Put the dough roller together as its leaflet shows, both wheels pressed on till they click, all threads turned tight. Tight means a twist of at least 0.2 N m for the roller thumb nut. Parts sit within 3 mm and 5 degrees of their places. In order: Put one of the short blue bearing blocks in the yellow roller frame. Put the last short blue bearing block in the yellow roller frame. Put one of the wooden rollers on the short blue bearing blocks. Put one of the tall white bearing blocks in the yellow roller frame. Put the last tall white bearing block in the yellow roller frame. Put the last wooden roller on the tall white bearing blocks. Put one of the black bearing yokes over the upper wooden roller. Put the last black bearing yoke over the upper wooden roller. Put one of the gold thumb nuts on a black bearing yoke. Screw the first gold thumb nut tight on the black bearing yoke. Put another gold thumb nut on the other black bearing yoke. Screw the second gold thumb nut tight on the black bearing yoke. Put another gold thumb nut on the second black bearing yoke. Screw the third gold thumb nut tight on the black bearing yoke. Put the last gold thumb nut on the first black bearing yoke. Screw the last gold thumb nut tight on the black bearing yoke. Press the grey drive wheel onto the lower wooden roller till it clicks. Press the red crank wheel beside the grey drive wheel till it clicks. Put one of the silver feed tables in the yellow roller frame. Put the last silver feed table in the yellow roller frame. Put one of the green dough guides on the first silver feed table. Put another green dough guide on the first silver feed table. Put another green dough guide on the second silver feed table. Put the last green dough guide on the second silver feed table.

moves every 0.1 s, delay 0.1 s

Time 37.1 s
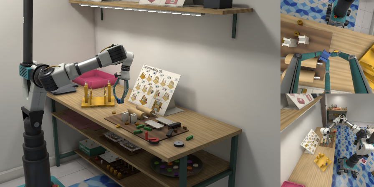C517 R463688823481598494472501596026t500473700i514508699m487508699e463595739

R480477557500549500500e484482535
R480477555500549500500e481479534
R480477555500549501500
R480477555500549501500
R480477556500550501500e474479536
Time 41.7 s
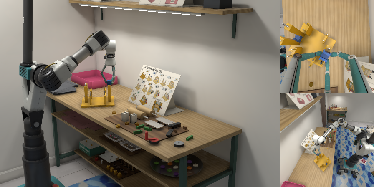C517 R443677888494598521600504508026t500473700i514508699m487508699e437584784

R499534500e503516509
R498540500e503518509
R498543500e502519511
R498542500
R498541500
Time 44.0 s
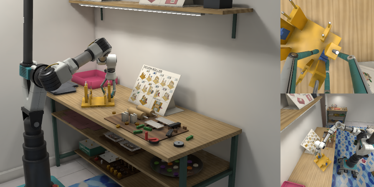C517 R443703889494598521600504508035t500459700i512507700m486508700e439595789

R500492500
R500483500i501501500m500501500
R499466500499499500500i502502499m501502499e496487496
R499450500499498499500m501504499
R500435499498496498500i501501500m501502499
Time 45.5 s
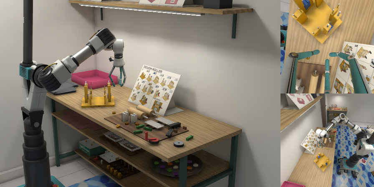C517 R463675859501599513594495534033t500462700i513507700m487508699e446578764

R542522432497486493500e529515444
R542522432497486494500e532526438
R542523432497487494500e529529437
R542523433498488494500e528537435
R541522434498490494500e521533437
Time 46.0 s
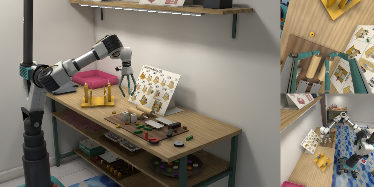C517 R481684832507599510585489551033t500462700i513507700m487508699e458583741

R537520440498492495500e516532444
R531518449499494496500e512532451
R521519464499496498500e509528466
R513519478e507524480
R506515490e504514492
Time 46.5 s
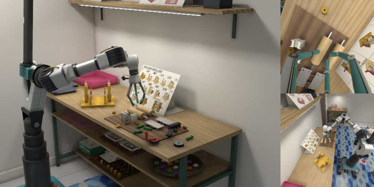C517 R495692811511599509579485559033t500462700i513507700m487508699e464595719

hold
hold
hold
hold
Rt500490501
hold
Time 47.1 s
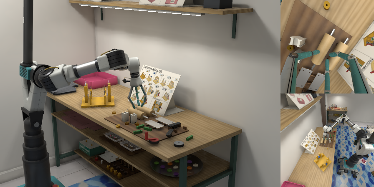C517 R496695810511599509579485560033t500462700i513507700m487508699e465598717

Rt500490501
Rt500490500
Rt500491500
Rt500492499
Rt500493499
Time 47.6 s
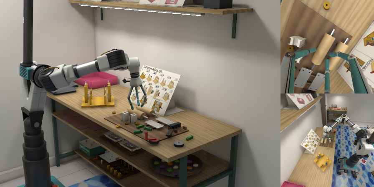C517 R496695810511599509579485560044t500445701i513507700m487508699e465598717

Rt500494499
hold
hold
hold
R499505501500502500500
R499511502501504500500
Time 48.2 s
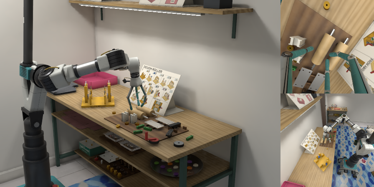C517 R496695810511599509579485560049t500438699i513507700m487508699e465598717

R500522503
R501529503501503500500
R502531503
R502528503
R500520501
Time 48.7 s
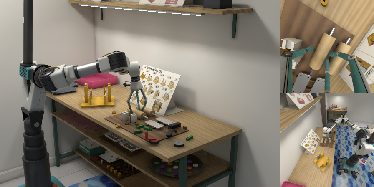C517 R497703811511599509581485556049t500438699i513507700m487508699e466602719

R498513500e504518498
R497506499500500499500e503515495
hold
hold
hold
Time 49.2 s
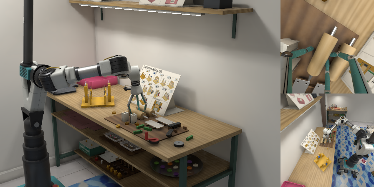C517 R497709811512599510581485556049t500438699i513507700m487508699e468607719

R498500500
Rm499499500
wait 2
Rt500514500
Rm500499500
Rt500514500
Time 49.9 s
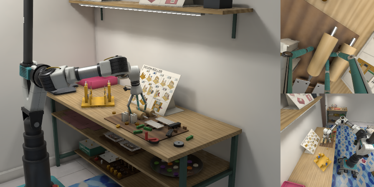C517 R497709811512599509581485556047t500440700i513507700m486508700e468608719

Rt500510500
Rt500513499
Rt500514499m501497500
Rt500514499
Rt500514499i501499500m501494499
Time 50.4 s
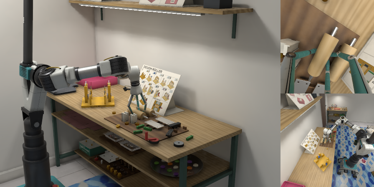C517 R496709811512599509581485556040t500453700i513508700m487509700e468608719

Rt500514498i501497499m501492498
Rt500514498m501491497
hold
hold
hold
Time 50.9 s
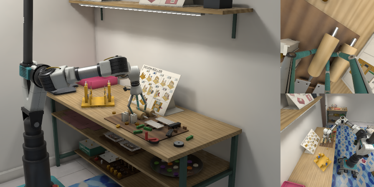C517 R496709811512599509581485556039t500454700i514509699m486509699e468608719

R500494501
R500489501
R500480501
R498473501t500505500i500497501m501496501
R498470500t500507500i499496501m502495501
R498473500t500510500i499494501m503493501
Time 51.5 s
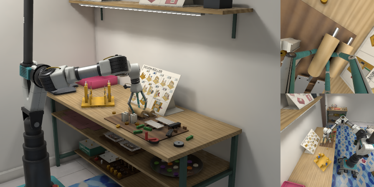C517 R497704811512599510581485556040t500454700i514509700m486510700e467606718

R498481500t500512499i499493499m504491498
R498489500t500514499i499491498m504489497
Rt500514498i500492497m501489497
hold
R499497500
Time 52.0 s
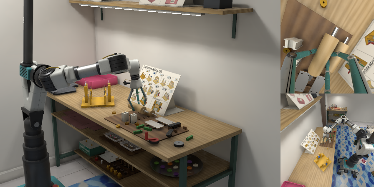C517 R497699811512599510581485556039t500454700i514508700m486509701e467604717

hold
hold
R498491500
R498481500500499500500e498492500
R498463500500493500500e496486497
R498446500500485500500e494481494
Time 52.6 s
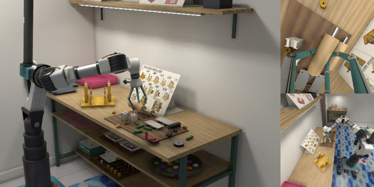C517 R497696811512599510581485557039t500454700i514508700m486509701e466603717

R499430499500475500500e493480491
R499420499500468500500e492479491
R499414499500461500500e491477494
R499411500500457500500e492479499
R498412501500453500500e492479505
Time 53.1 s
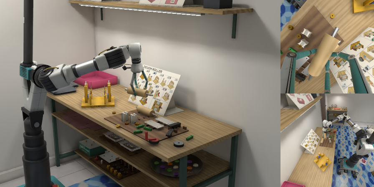C517 R497668811508599514554484582039t500454700i514508700m486509701e463595713

R494415504500451500500e493480512
R484425513500450500500e494481522
R474437523500450500500e495484530
R462457534500450500500e497490537
R454475542500449500500e498494543
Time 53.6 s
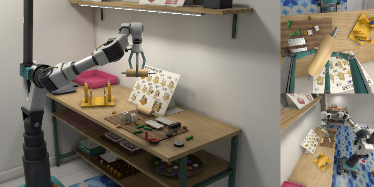C517 R492639815498599517492483598039t500454700i514508700m486509701e461587718

R450490546501449500500e499499544
R449497548501449501500e498502548
R449500548501449501500e497505551
R449502548500449501500e494506555
R449502548501449500500e492507557
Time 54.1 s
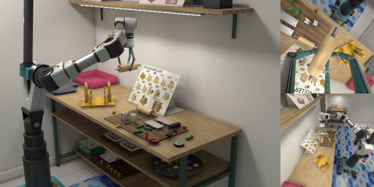C517 R473636833486598512431482570039t500454700i514508700m486509701e460585736

R448502547501450500500e489509559
R448502547501450501500e484508562
R448503547500450501500e478508564
R447503548500449501500e472508567
R446503549500449500500e466510569
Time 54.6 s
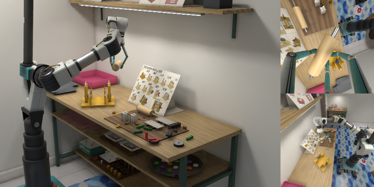C517 R453637851481598501402481511039t500454700i514508700m486509701e455587759

R445503550500449501500e456505569
R444504550500449501500e446500569
R443507551500449501500e439505569
R443514550500449500500e435513567
R448530545500450500500
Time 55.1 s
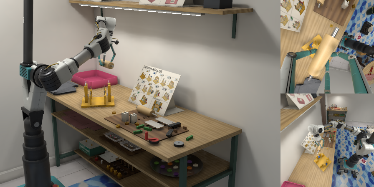C517 R432639870483598487419479446039t500454700i514508700m486508701e437589787

R456548536500451500500
R470564524500453500500e478536530
R483575513500454500500e496539515
R492581505500457500500e507542508
R495581501500461500500e511542504
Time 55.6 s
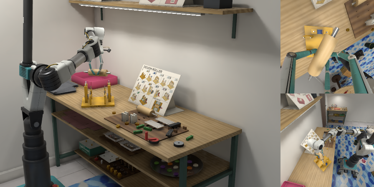C517 R419661882494598479469478408039t500454700i514508700m486508701e422600805

R496572499501469500500e512538502
R496561499501477500500e508532502
R498548499e506526501
R499536499e504520500
R499522499e502513500
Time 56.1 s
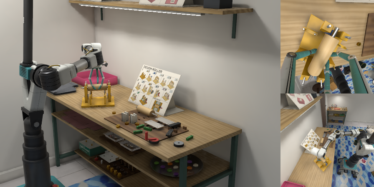C517 R419687882502597478503478403039t500454700i514508700m486508701e426614806

R499511499501499500500
hold
hold
R499499499
hold
hold
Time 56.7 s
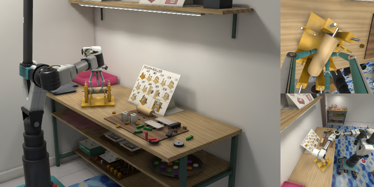C517 R419692882502598478504478403039t500454700i514508699m486508701e427617806

hold
hold
hold
hold
R499498499
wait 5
R500500498500499501500
R501501498500499502500
hold
R500501499501499502500
R499503499
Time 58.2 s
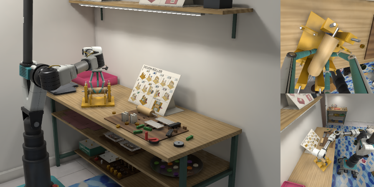C517 R419693881500598478505478403039t500454700i514508700m486508701e427618805

R499506499
R499510499
R498512499
R498513499
R499512499
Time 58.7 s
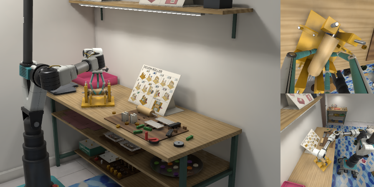C517 R419696881499598479506479403039t500454700i514508700m486508701e428620805

R499508499
R499504500
hold
hold
hold
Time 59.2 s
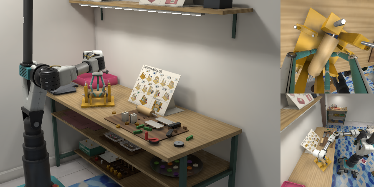C517 R419700881499598479506479403039t500454700i514508699m486508701e428622805

hold
Rt500486500i507504500m493504500
hold
Rt500485500
R499501499t500487499
Rt500495499i499500500m501500499
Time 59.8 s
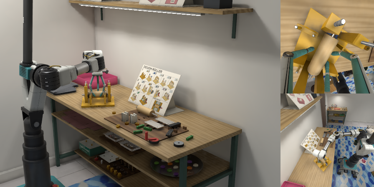C517 R419699881500598479506479402060t500439700i521512700m479512701e428622805

R499501499t500500499m502499499
hold
Rt500502500
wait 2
R499499498
R499497496
R499490496
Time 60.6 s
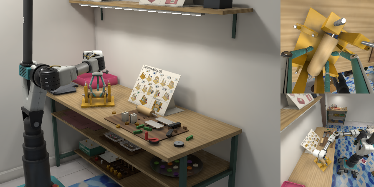C517 R419700881499598479506479402059t500437699i519511699m481511700e429622805

R499481497499501500500
R499464499500504500500e497480501
R500448498500508500500e497471499
R503435493501516499500e504464491
R508431485502524499500e514462482
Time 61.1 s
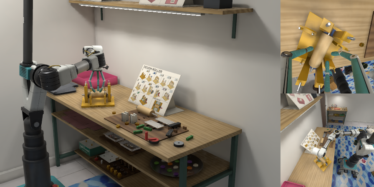C517 R419688880498598479501479402059t500437699i519511699m481511700e429617804

R517442470503531499500e533467465
R525459455503536499500e548474448
R533481441503542499500e559483432
R537497434503546499500e560490422
R537507431503549498500e555495418
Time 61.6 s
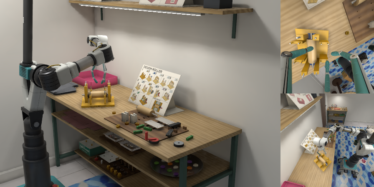C517 R428670867492599486458484411059t500437699i519511699m481511700e443604789

R536511432503550498500e546496418
R534512433502550497500e538496417
R534512435502550497500e530497419
R533514436501551496500e523500423
R533513437500551496500
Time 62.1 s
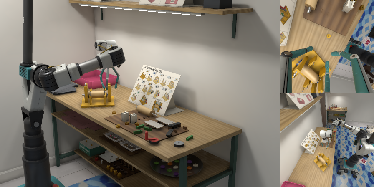C517 R443675841490599497410490457059t500437699i519511699m481511700e462602756

R533513436500551496500e512501426
R534514434499550496500e507501427
R537514432499550496500e503504425
R538514430498549496500e499507426
R538514430498545496500e496510431
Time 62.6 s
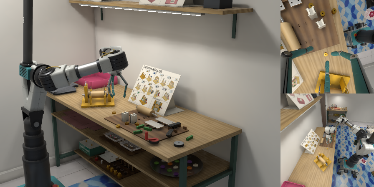C517 R457680815495600502403495524059t500437699i519511699m481511700e466602726

R535515434497539497500
R528518448498530498500
R518522463498521499500
R510526480498513499500
R504527491499508499500
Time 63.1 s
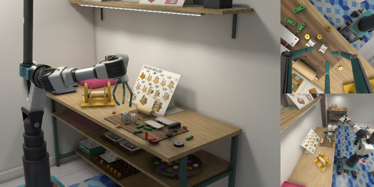C517 R470688793499600501423499564059t500437699i519511699m481511700e465606702

R500520497499504499500
R499512499
hold
hold
hold
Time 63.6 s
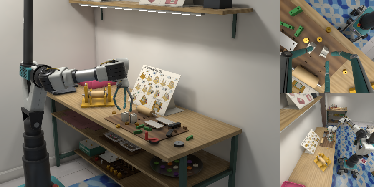C517 R471694792500600500427500568059t500437699i519511699m481511700e465610701

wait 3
R498500501
hold
hold
R499499501t500514500i494496500m506496500
hold
Rt500514500i495497500
Rt500511500
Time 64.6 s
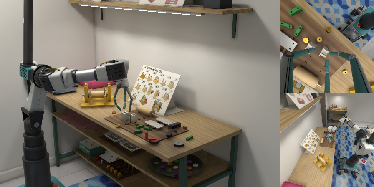C517 R471694792500600500427500568045t500448699i515509700m485509700e465610701

Rt500510500
Rt500508500
hold
hold
hold
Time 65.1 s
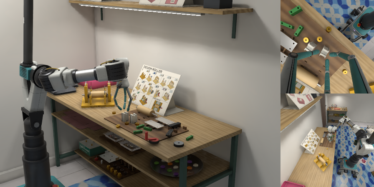C517 R471694792500600500427500568033t500462699i513508699m487508700e465610702

R499506500
R499513500500499500500
R499522499e501507498
R499527500
R499524500
R499519499
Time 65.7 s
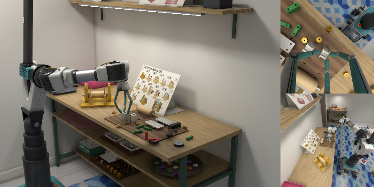C517 R471699792500600500426500567033t500462699i513508699m487508700e466612702

R500511499
hold
hold
hold
hold
